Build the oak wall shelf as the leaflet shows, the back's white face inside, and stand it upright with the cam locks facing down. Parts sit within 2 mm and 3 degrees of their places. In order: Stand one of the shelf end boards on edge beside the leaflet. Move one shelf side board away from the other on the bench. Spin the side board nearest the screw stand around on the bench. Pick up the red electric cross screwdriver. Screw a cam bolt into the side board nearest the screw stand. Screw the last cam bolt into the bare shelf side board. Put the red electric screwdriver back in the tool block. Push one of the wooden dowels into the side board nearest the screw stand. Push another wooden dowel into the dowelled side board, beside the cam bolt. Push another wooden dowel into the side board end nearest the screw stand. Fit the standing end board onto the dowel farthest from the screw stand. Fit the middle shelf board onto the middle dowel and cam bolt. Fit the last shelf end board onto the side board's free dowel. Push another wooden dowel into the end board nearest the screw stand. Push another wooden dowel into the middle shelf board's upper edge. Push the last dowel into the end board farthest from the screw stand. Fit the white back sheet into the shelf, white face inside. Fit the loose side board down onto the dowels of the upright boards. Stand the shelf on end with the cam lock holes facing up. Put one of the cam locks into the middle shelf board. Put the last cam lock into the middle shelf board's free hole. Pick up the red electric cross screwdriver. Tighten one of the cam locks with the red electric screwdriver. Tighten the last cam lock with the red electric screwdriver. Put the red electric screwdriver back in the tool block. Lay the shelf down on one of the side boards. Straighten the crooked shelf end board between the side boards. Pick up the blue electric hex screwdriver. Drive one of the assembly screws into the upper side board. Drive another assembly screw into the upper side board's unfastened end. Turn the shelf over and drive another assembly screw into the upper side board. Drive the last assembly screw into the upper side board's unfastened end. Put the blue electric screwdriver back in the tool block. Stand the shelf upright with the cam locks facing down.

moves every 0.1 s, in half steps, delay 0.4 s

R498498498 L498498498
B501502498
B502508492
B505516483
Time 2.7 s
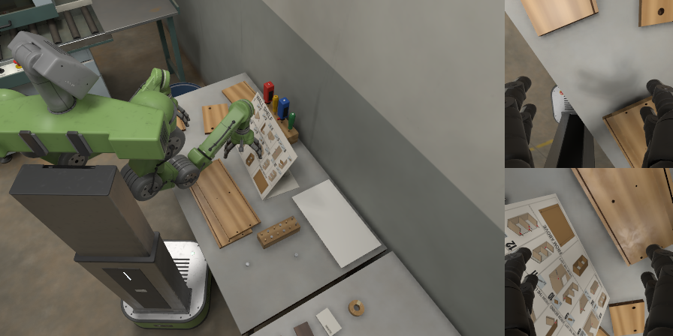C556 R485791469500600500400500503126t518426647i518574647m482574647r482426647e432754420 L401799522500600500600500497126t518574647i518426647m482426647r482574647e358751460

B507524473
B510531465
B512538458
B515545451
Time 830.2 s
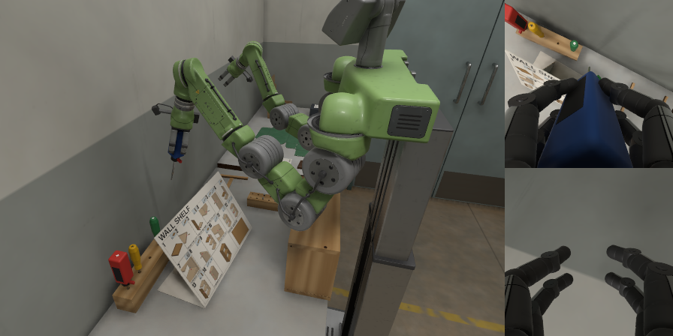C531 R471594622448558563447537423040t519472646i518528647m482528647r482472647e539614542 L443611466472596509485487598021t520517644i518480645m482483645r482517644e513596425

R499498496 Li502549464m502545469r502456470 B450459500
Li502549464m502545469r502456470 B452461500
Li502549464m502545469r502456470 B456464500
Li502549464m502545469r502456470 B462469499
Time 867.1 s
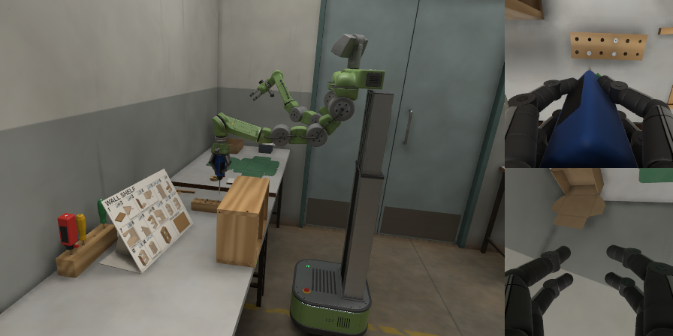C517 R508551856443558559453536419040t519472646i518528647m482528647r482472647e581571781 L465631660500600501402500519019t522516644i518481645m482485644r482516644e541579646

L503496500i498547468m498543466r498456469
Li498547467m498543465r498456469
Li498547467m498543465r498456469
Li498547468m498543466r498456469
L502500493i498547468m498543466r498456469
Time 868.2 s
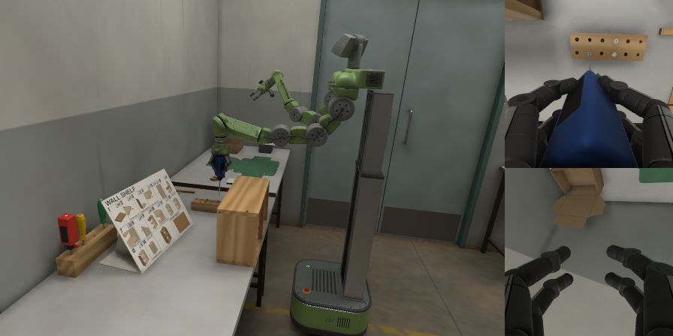C517 R508551857443558559453536419040t519472646i518528647m482528647r482472647e581571781 L465632659501600502402501519019t522516644i518481645m482485644r482516644e541579646

Li498547468m498543465r498456469
Li498547468m498543466r498456470
Li498547468m498543466r498456470
Li498547468m498543465r498456469
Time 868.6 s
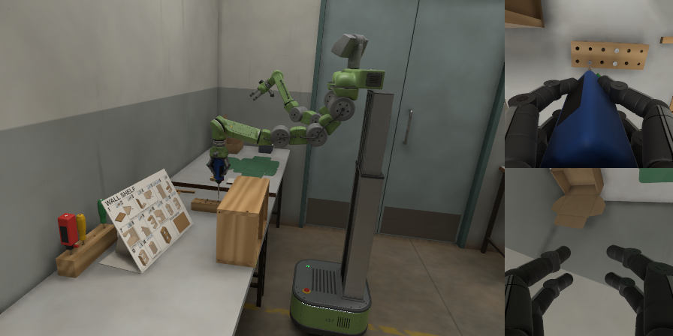C517 R508551856443558559453536419040t519472646i518528647m482528647r482472647e581571781 L464635654501600502402501518019t522516644i518481645m482485644r482516644e540579644

L504498499i498547468m498543465r498456469
L504500499497502500500i498547468m498543465r498456469
L504502499i498547468m498543466r498456470
L503504497i498547468m498543466r498456470
L503504497i498547468m498543465r498456469
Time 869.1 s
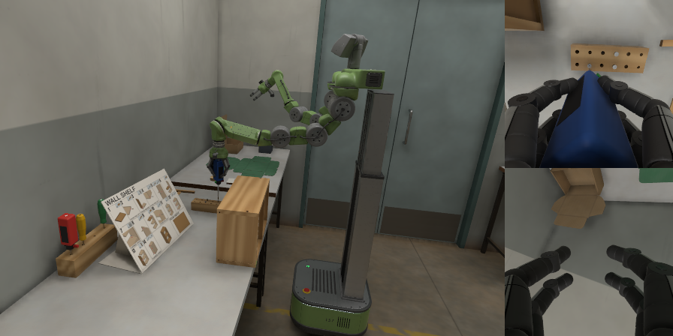C517 R508551856443558559453536419040t519472646i518528647m482528647r482472647e581571781 L464635653501600502402501518019t522516644i518481645m482485644r482516644e540580643

L503504497i498547468m498543465r498456469
L503504497i498547468m498543465r498456469
L503504497i498547468m498543465r498456469
Li498547468m498543465r498456469
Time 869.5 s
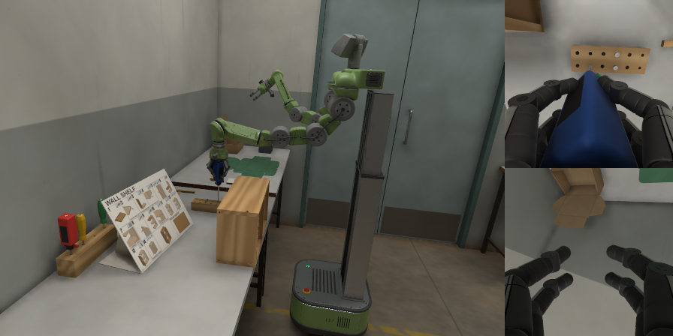C517 R508551856443558559453536419040t519472646i518528647m482528647r482472647e581571781 L464637653501600501402501519019t522516644i518481645m482485644r482516644e540580644

Li498547468m498543465r498456469
Li498547468m498543465r498456469
Li498547468m498543465r498456469
Li498547468m498543465r498456469
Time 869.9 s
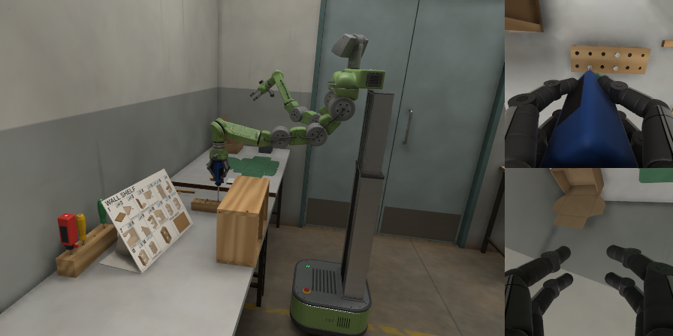C517 R508551856443558559453536419040t519472646i518528647m482528647r482472647e581571781 L464637653501600501402501519019t522516644i518481645m482485644r482516644e540580643

Li498547468m498543465r498456469
Li498547468m498543465r498456469
L503488497i498547468m498543465r498456469
L503466497i498547468m498543465r498456469
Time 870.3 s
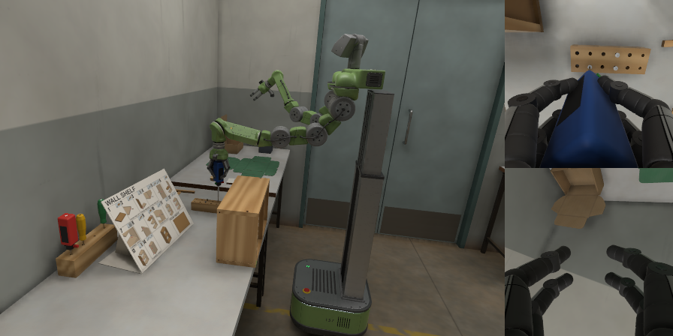C517 R508551857443558559453536419040t519472646i518528647m482528647r482472647e581571781 L464637653501600501402501519019t522516644i518481645m482485644r482516644e540580643

L502446499i498547468m498543465r498456469
L504440499i498547468m498543465r498456469
L504440499i498547468m498543465r498456469
L505442496i498547468m498543465r498456469
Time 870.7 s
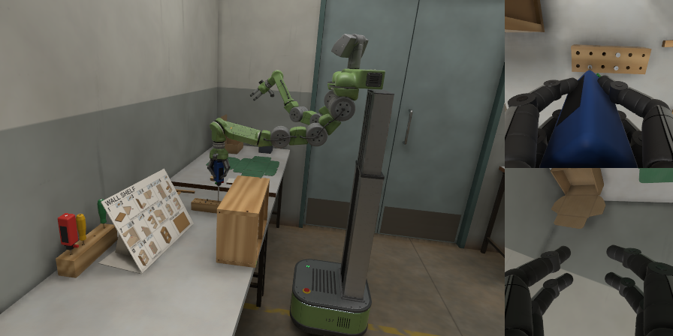C517 R508552856443558559453536419040t519472646i518528647m482528647r482472647e581571781 L464636653502600501402502519019t522516644i518481645m482485644r482516644e540580643

L507440487503498503500i498547468m498543465r498456469
L514440470503498507500i498547468m498543465r498456469
L519432451503496510500i498547468m498543465r498456469
L522424435506492511500t497469482i498547468m498543465r498456470
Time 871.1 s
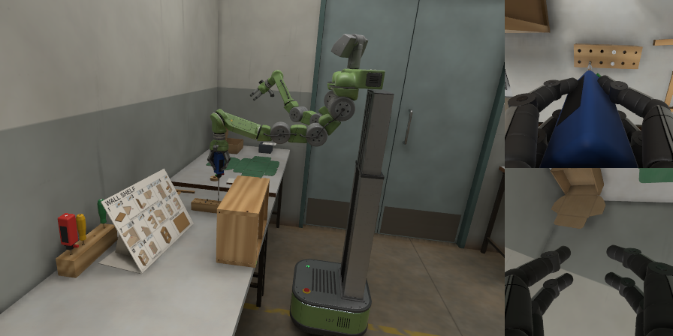C517 R508551856443558559453536419040t519472646i518528647m482528647r482472647e581571781 L464624653501600501402501519019t522516644i518481645m482485644r482516644e540575644

L521428431506492511500i498547468m498543465r498456470
L519442438505492509500i498547468m498543465r498456470
L513454446504492505500i498547468m498543465r498456470
L511462450503492503500i498547468m498543465r498456470
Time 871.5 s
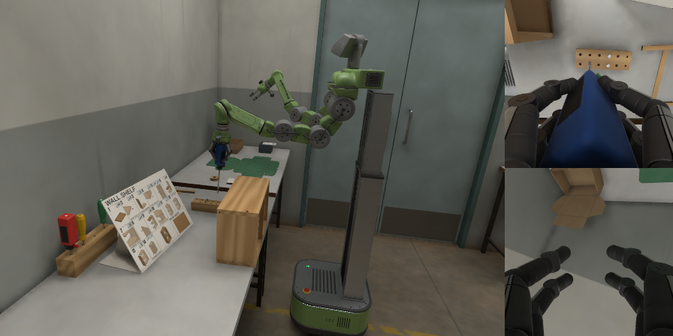C517 R508552857443558559453536419040t519472646i518528647m482528647r482472647e581571781 L466611646495600503401495516019t522516644i518481645m482485644r482516644e543572640

L510460440503492503500i498547468m498543465r498456470
L515454421504488502500i498547468m498543465r498456470
L518448408504486502500i498547468m498543465r498456470
L520454407503486500500i498547468m498543464r498456469
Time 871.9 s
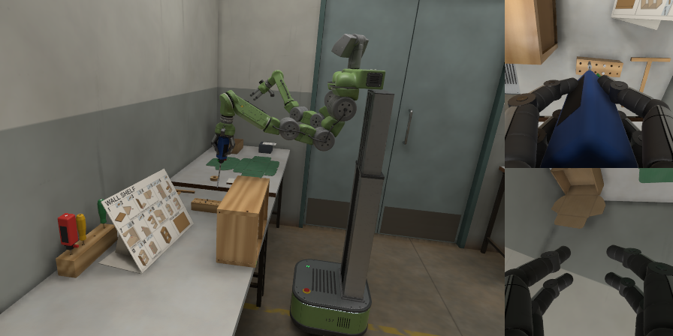C517 R508551856443558559453536419040t519472646i518528647m482528647r482472647e581571781 L469599633489599506401488510019t522516644i518481645m482486644r482516644e547568633

L517464422503488500500i498547468m498543465r498456470
Re496500501 L513474443501490502500i498547468m498543465r498456470e504470476
L513476446500490500500i498547468m498543465r498456470
L518472434502488499500i498547468m498543464r498456469
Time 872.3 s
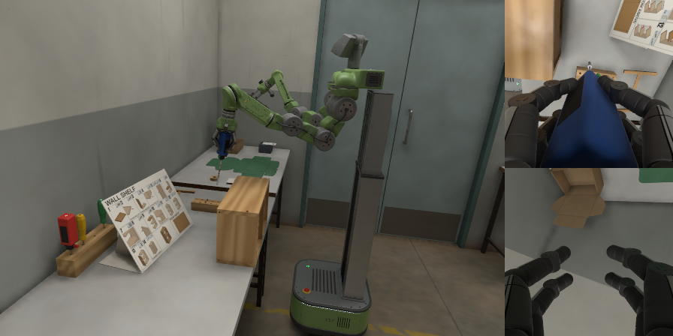C517 R508551856443558559453536419040t519472646i518528647m482528647r482472647e581571781 L472590617487599508401487501019t522516644i518481645m482486644r482516644e549562626

L524468416502484499500i498547468m498543464r498456469
L528462405503482500500i498547468m498543465r498456470
L535462400502482499500i498547468m498543465r498456470
L539462402502482499500i498547468m498543464r498456469e502478449
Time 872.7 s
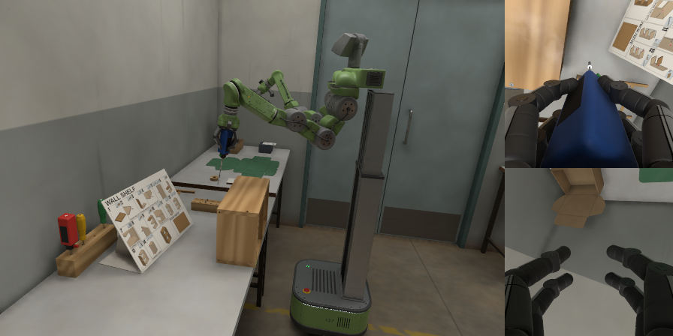C517 R508551856443558559453536419040t519472646i518528647m482528647r482472647e581571781 L475585603486599508401487492019t522516644i518481645m482486644r482516644e551555619

L540466403502480499500i498547468m498543464r498456469
L543468403500480497500i498547468m498543464r498456469
L542472406499480496500i498547468m498543464r498456469
L542480406498480494500i498547468m498543464r498456469
